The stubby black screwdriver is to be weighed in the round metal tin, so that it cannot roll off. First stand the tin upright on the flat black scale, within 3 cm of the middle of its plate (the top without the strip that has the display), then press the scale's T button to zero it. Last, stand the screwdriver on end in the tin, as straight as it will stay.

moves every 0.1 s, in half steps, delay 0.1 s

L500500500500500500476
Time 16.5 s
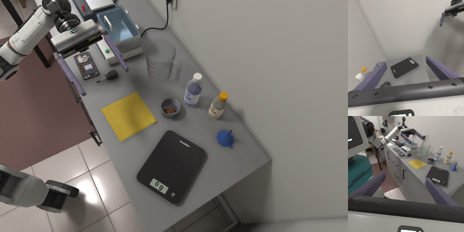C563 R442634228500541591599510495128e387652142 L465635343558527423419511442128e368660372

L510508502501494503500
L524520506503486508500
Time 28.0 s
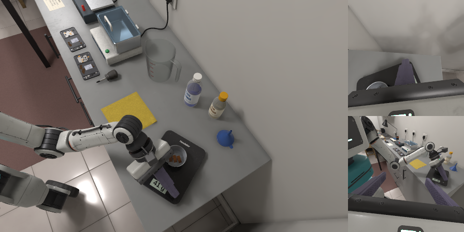C563 R442634228500541591599510495128e387651142 L517681276552570451428505431000e420675315

L446462575535526495540
L440458583539528495540
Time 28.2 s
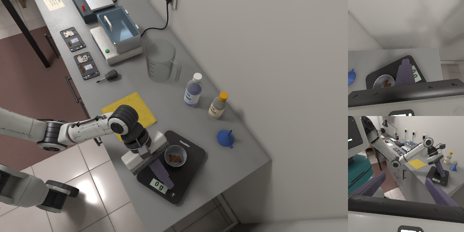C563 R442634228500541591599510495128e387652142 L511677284549575455422514439005e421674321

L438458589541530496525e510466604
L437460591541532496500e502446642
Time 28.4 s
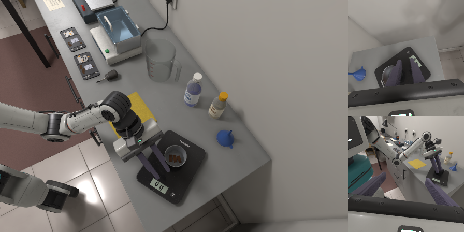C563 R442634228500541591599510495128e387652142 L503671296545581463415526454041e422671332

L436464594544532495500e488426654
L436466594544532495500e471410653
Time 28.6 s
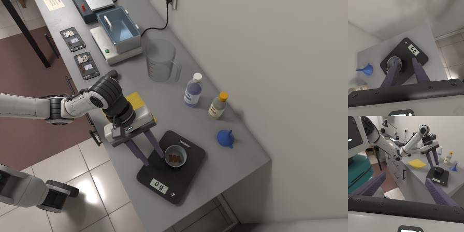C563 R442635228500541591599510495128e387652142 L498668303544585470412533465041e420663349

L435472596543534497500e453394645
L433480600545534497500e431380636
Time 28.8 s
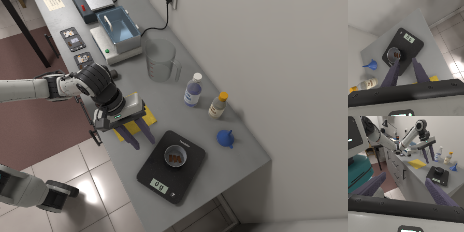C563 R442634228500541591599510495128e387652142 L489664317542589482409540487041e415652365

L433486600544532495500e416386610
L437490591541532496500
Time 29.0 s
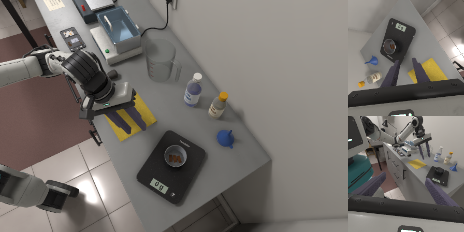C563 R442634228500541591599510495128e387652142 L483662325542590490410543501041e405639378

L442494584541532496500
L450502592541530496500
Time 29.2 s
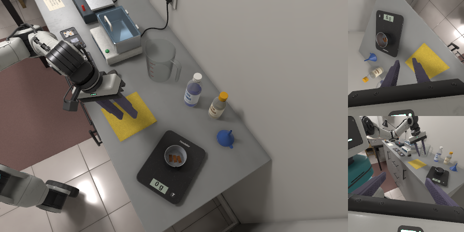C563 R442634228500541591599510495128e387652142 L476661334544590499412543519041e398639381

L453510604544530495500
L463516611544528495500e412542497
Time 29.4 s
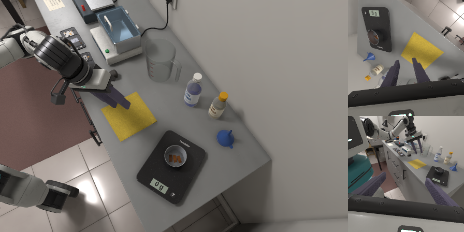C563 R442634228500541591599510495128e387652142 L471661345546588507416541536041e390646380

L475520613541526496500e408530496
L482522614538526497500e409536485
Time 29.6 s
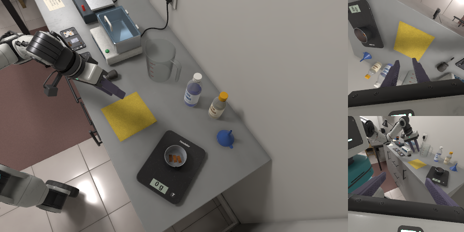C563 R442634228500541591599510495128e387652142 L467663357549586516422535552041e379649380

L477524614537524496500e404538474
L460528605537522494500e390538462
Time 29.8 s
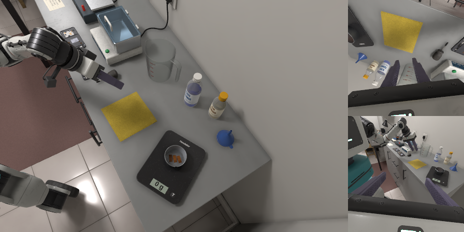C563 R442634228500541591599510495128e387651142 L465666369553582522429528564041e369653377

L439528587537522494500e378542443
L429526565535522495500e379540426
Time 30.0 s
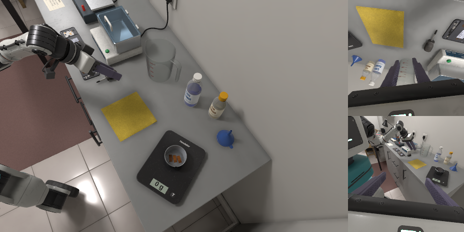C563 R442634228500541591599510495128e387652142 L458669381558576529438518576041e356658371

L427526543530520496500
L435522524526516496500
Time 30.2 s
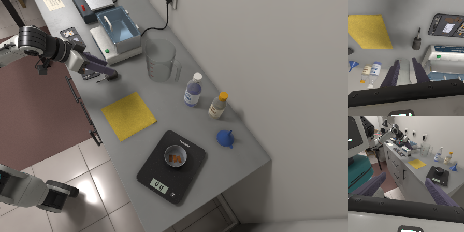C563 R442634228500541591599510495128e387651142 L452671385561573532443512582041e343661362

L446518509522514499500
L464514502515510500500
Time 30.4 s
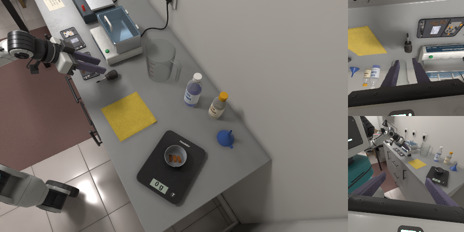C563 R442634228500541591599510495128e387651142 L443674387564568535450503586041e333660354

L484506502
hold
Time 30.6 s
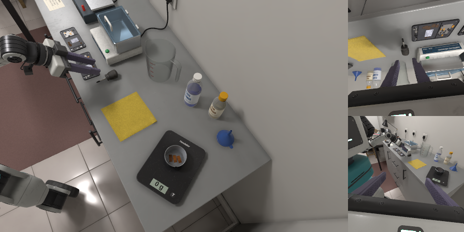C563 R442634228500541591599510495128e387652142 L441675387565567536451500587041e330660351

hold
hold
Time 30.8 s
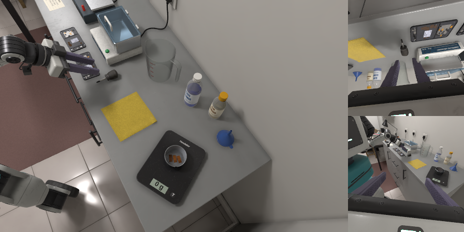C563 R442634228500541591599510495128e387652142 L441675387565567536451501587041e330660351

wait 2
L501500498
hold
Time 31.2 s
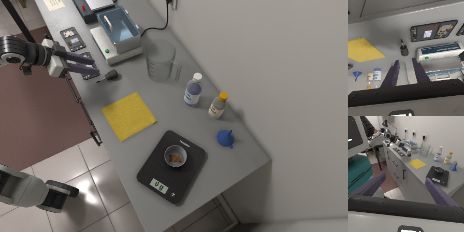C563 R442634228500541591599510495128e387652142 L441675387565567536451501587041e330660351

L501500498
hold
hold
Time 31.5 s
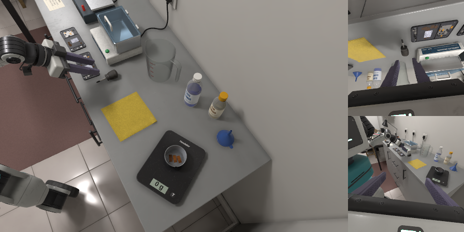C563 R442634228500541591599510495128e387652142 L441675387565567536451501587041e330660351

L504522502501500498494
L506544502503498499500
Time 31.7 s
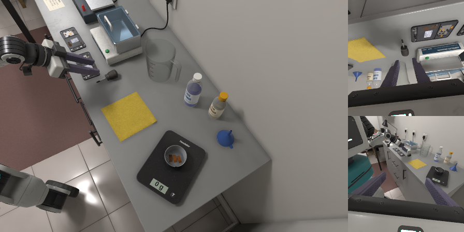C563 R442634228500541591599510495128e387652142 L442677387565567536451500587041e330661350

L506556501
L506556501
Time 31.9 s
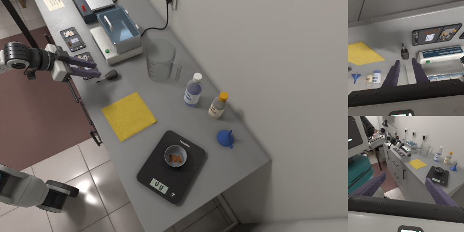C563 R442634228500541591599510495128e387652142 L443684387565567537450500587035e330663347

L505552498
L505544498
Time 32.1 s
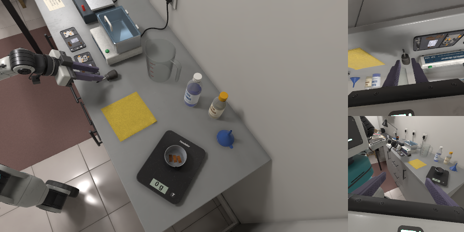C563 R442634228500541591599510495128e387651142 L443689387565567537450500587035e330665344

L504532500
L504524500
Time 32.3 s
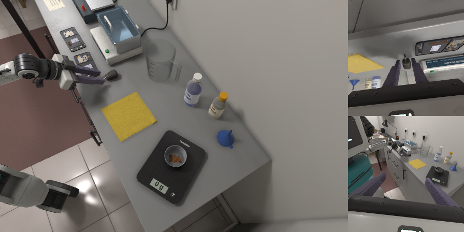C563 R442634228500541591599510495128e387651142 L444693387565567537450500587035e330666342

L502512501
hold
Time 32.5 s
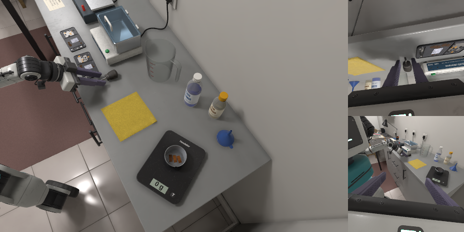C563 R442634228500541591599510495128e387651142 L444694387565567537450500587035e330667342

L500500500
hold
L500500500500500500464
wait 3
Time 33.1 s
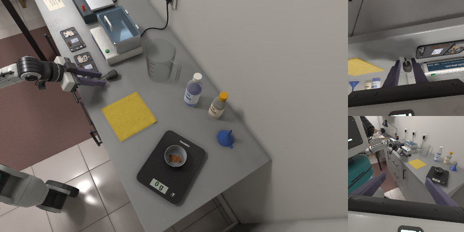C563 R442634228500541591599510495128e387652142 L444694387565567537450500587029e330667342

hold
hold
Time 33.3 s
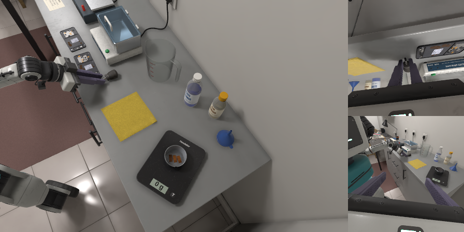C563 R442634228500541591599510495128e387652142 L444694387565567537450500587005e330667342

hold
hold
L504496502
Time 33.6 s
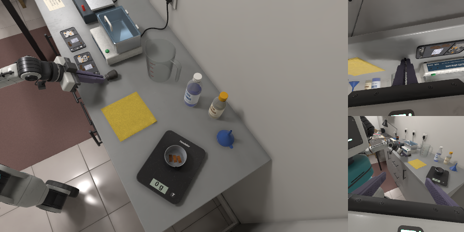C563 R442634228500541591599510495128e387652142 L444694387565567537450500587005e330667342

L515476506498498499500
L528454512496496498500
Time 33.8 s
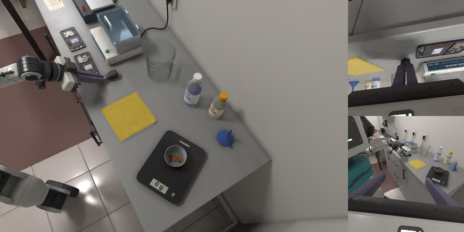C563 R442634228500541591599510495128e387652142 L445692388565567537450501587005e332667344

L544436508487488499500
L557426494475480498500e600508578
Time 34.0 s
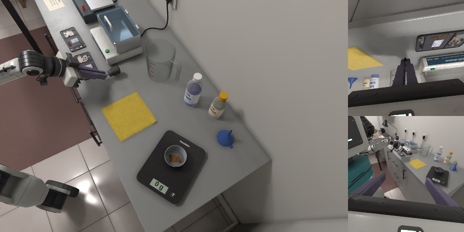C563 R442634228500541591599510495128e387652142 L450685389563568537446505584005e339668350

L562426472465472496500
L561434448459466495500
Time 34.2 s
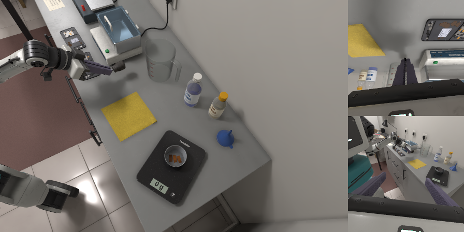C563 R442634228500541591599510495128e387652142 L457677386561572534438516577005e353669359

L555446423454462496500
L546460409452460495500e617484533
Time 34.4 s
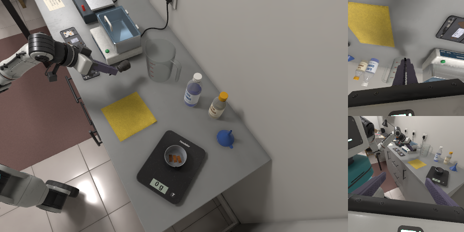C563 R442634228500542591599510495128e387652142 L465670375557577528426533558005e368669364

L539472404450460494500e588468533
L535484402449460493500e581478515
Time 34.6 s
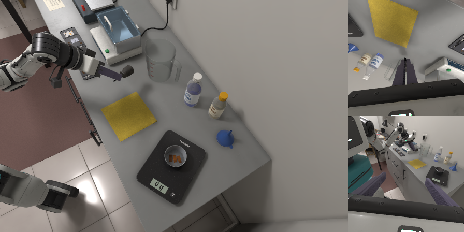C563 R442634228500542591599510495128e387651142 L468667368555580524420541544005e379665368

L541494409448460495500e584498488
L550496415448460495500e584510471
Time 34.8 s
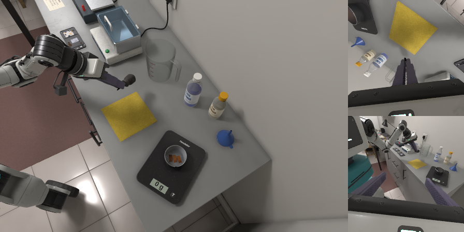C563 R442634228500542591599510495128e387651142 L472666357553583517416549522005e389664367

L556494420447460492500
L562492422447458492500
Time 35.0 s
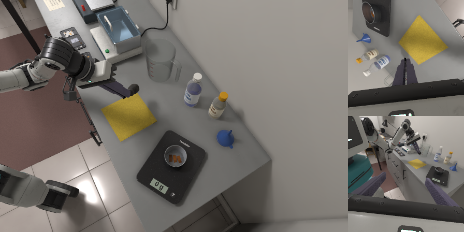C563 R442635228500542591599510495128e387652142 L479666349553584508415553498005e398666363

L565492425449458493500
L566492426450460494500
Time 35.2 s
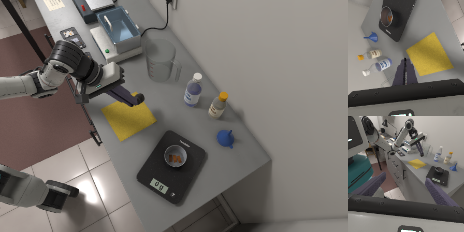C563 R442634228500542591599510495128e387651142 L486665340554584501419552474005e406667356

L566490426449460491500
L566490426449458491500
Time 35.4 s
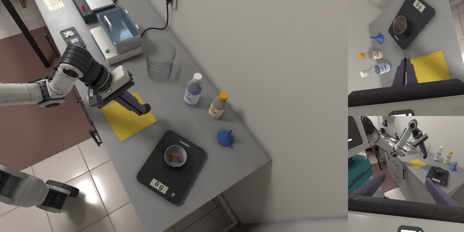C563 R442634228500542591599510495128e387651142 L493664332557582493426547452005e413670348

L566492428450458494500
L565492430450460494500e528514425
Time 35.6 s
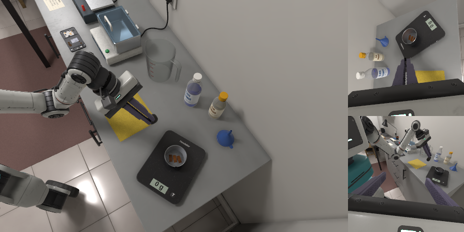C563 R442634228500542591599510495128e387651142 L501663324560579487436537433005e417671339

L561496435453462493500
L556500441457464494500
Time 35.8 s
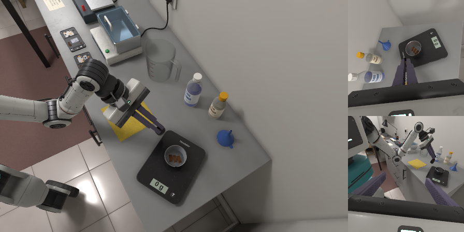C563 R442634228500542591599510495128e387651142 L508663317564575482448524418005e420673331

L548502449463470495500
L542504459469474496500e502510435
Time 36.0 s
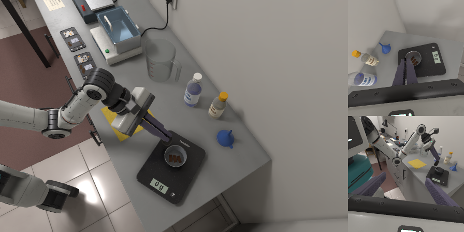C563 R442634228500542591599510495128e387651142 L514663311567571479459512410005e421674323

L530508470476480496500e498508429
L523508477482484497500e498504434
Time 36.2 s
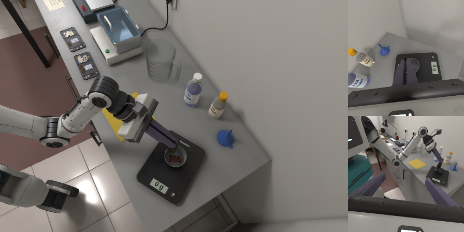C563 R442634228500542591599510495128e387651142 L517664307570568477466504406005e421675315

L512504488e498502460
L503500497498498499500
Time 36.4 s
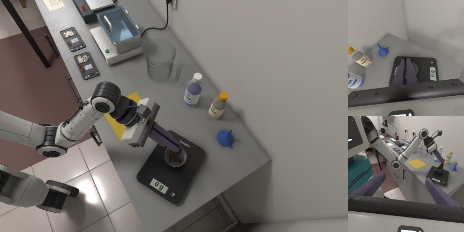C563 R442635228500541591599510495128e387652142 L519665305571566478470500405005e421675310

hold
L498500499
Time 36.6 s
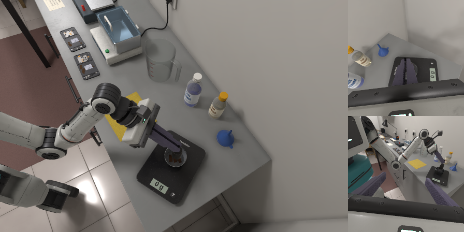C563 R442634228500541591599510495128e387651142 L519664305572566477470500405005e421675310

L498502499
L498516499e492504483
